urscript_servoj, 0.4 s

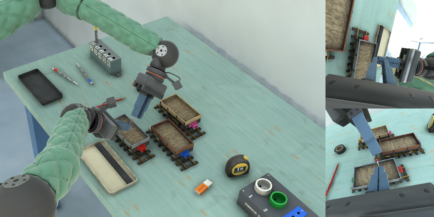R joints 110 6 -112 110 -141 48 93, 697 312 101, 60 55 -58, 67 -74 0, 1. L joints 110 61 -114 95 146 -82 -16, 731 339 134, -33 -65 -68, -52 -48 71, 14. Torso joints 524. Camera 864 -788 1144, -4 75 -66, 99 9 5
servoj([1.9145, 0.1106, -1.9475, 1.9229, -2.4643, 0.8455, 1.6207]) # right
rq_move(253) # right
servoj([1.9217, 1.0675, -1.9861, 1.6656, 2.5454, -1.4227, -0.2865]) # left
rq_move(222) # left
set_torso([0.524])

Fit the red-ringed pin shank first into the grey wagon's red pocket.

rq_move(255) # right
servoj([1.9111, 1.0739, -1.9854, 1.6923, 2.5356, -1.3993, -0.2790]) # left
